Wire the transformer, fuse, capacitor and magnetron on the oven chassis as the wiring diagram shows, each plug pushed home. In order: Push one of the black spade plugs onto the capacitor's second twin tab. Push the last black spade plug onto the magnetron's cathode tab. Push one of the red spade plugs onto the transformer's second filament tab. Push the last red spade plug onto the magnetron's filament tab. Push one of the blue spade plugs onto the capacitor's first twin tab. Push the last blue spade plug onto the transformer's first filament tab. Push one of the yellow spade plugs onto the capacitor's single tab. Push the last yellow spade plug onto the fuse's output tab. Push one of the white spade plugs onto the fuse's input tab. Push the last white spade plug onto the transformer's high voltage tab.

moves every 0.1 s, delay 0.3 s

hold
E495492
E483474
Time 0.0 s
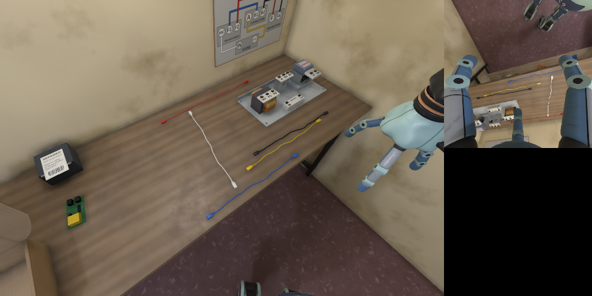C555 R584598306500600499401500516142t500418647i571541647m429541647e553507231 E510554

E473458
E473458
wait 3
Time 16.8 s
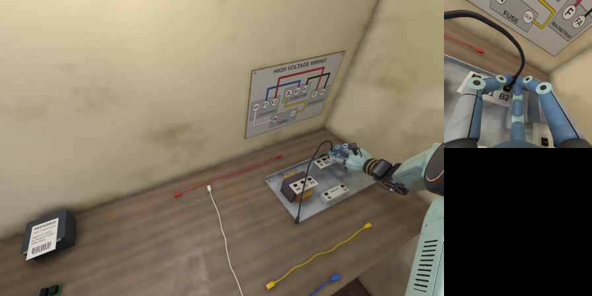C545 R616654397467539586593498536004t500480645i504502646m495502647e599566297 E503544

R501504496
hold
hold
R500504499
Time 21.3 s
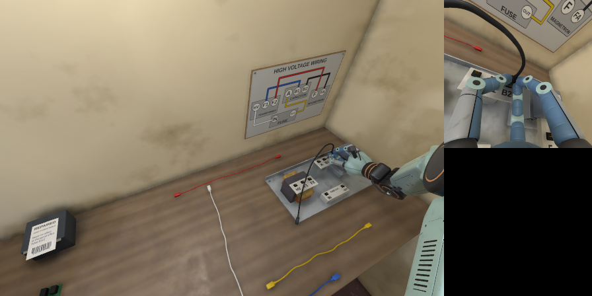C545 R617656396471538588595499532005t500479645i504501646m495501647e599566297 E503544

Rt500498502
Rt500506503
Rt500508503
hold
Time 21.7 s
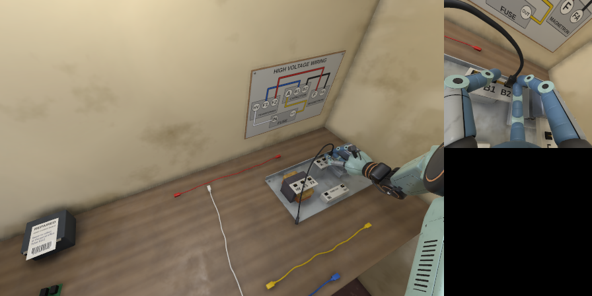C545 R617655396471538588595499532024t500456643i507503647m493504647e599565297 E503544

Rt500502501
hold
hold
R504494490499502500500
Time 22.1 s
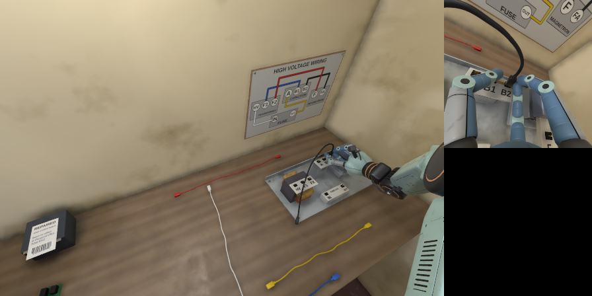C545 R617655396471538588595499532019t500464646i507503647m493504647e599565297 E503544

R508487480497503501500
R503485473493505503500
R495489471488508506500
R488493473486509507500
R484498477486508506500
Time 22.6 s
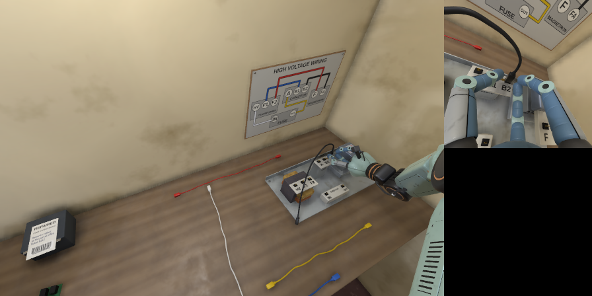C545 R619652390473541587596501529019t500464646i507503647m493504647e598557293 E503544

R482500479485508506500
R480501480485509505500
R478502480485510504500
R476503479485510504500
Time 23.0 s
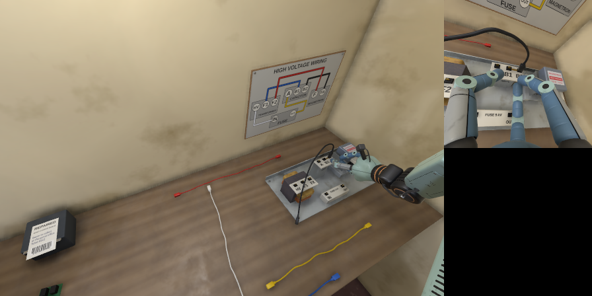C545 R613650378480556581598515514019t500464646i507503647m493504647e591545287 E503544

R475503478486510504500
R474504477486511503500
R472504477486511501500
R470505477487512500500
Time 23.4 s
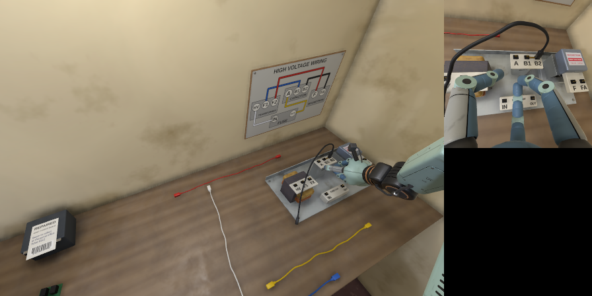C545 R604651369487571569597522495019t500464646i507503647m493504647e581536282 E503544

R469505476488513499500
R469506475489514499500
R469507474490514499500
R468507474491515499500
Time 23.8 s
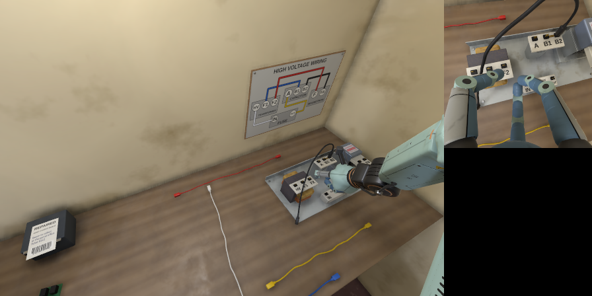C545 R593653359496582557595521476019t500464646i507503647m493504647e573531279 E503544

R466508473492516497500
R463509470493516495500
R461510469496513493500
R461510468497511491500
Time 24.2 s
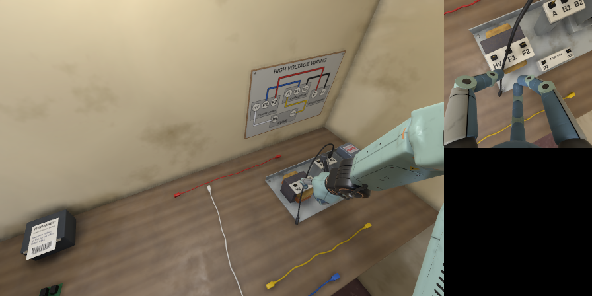C545 R578656346510590542586513450019t500464646i507503647m493504647e560525275 E503544

R460510468499507489500
R461509468501503488500
R467507473502501489500
R474506478503499491500
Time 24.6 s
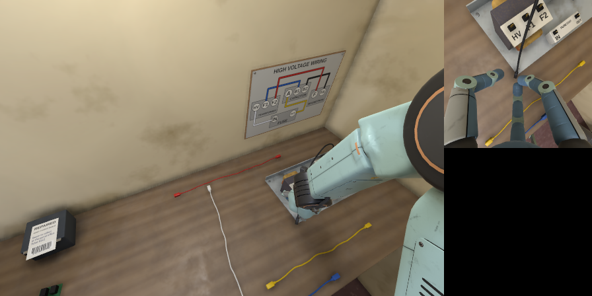C545 R562660332529590533576500435019t500464646i507503647m493504647e547525275 E503544

R480506483502497494500
R486504488501497496500
R493502493
R498501498
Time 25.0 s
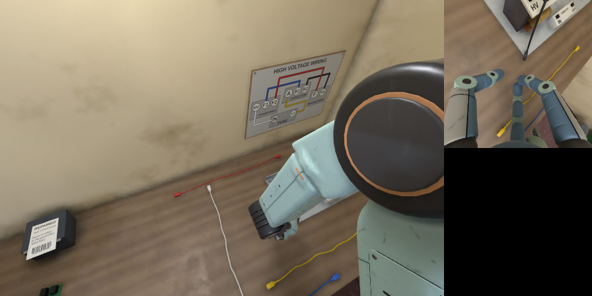C545 R550662322542583536575491434019t500464646i507503647m493504647e538527276 E503544

hold
hold
hold
B500497502
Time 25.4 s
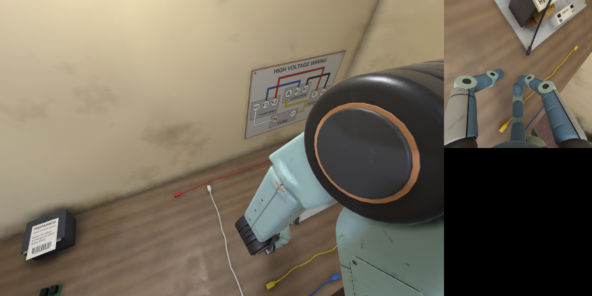C545 R546663319544581538576489436019t500464646i507503647m493504647e533528276 E503544

B502493506
B504487511
B506482515
B508478518
